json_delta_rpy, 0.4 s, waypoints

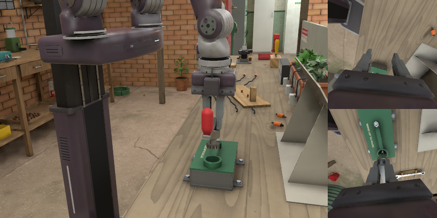R 443 -241 162, -1 0 -100, 99 14 -1, 18. L 350 65 192, 1 0 -100, 95 32 0, 56. Base. Camera 628 -906 416, -41 86 -30, 91 41 -4

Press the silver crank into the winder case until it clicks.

{"right": {"position": {"x": -0.5, "y": -0.2, "z": 1.5}, "rotation": {"roll": -0.2, "pitch": -0.1, "yaw": -0.1}, "grip": 0.01}, "left": {"position": {"x": -8.9, "y": 21.4, "z": 1.1}, "rotation": {"roll": 0.4, "pitch": 0.3, "yaw": 7.3}}}
